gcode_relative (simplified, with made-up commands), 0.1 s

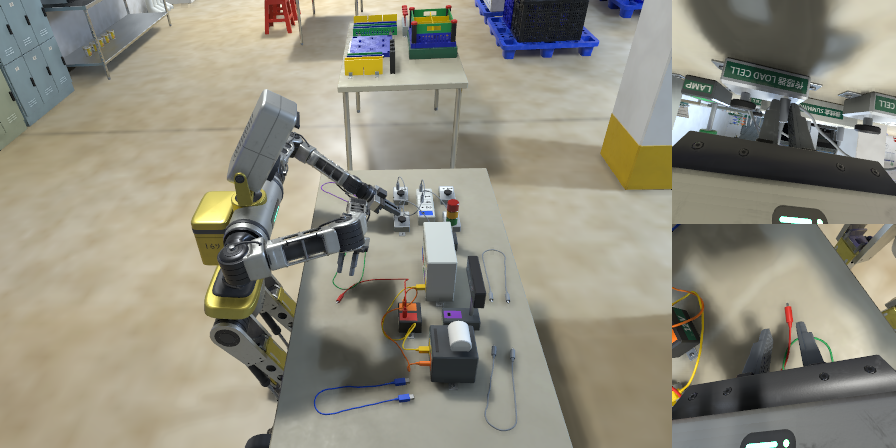R 305 25 94, -19 -54 -82, -94 35 -1, 32. L 477 419 49, 80 0 -59, 1 100 0, 13. Base. Camera 442 -1187 1208, -10 79 -60, 99 8 -7

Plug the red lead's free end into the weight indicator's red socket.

T1 G91 G1 X-1.8 Y-1.0 Z-5.6 A-0.9 B0.5 C-0.4 S32.1
T2 G91 G1 X0.0 Y0.0 Z0.0 A0.0 B0.0 C0.0 S0.0
